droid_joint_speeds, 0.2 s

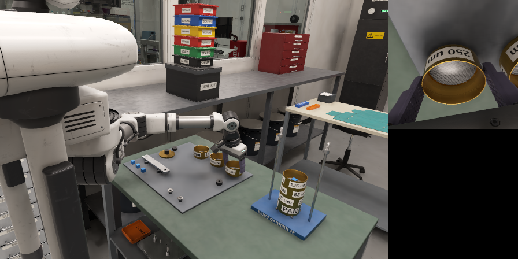R joints -46 82 88 89 108 80 141, 860 10 890, 26 -2 -97, 8 100 0, 76. Torso joints 670. Base. Camera 8 -515 1440, 69 62 -37, 68 -73 4

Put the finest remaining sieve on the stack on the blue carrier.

[0.01, 0.12, -0.24, 0.07, -0.12, 0.26, -0.02, 0.38, 0.006, 0.000, 0.000, 0.00]
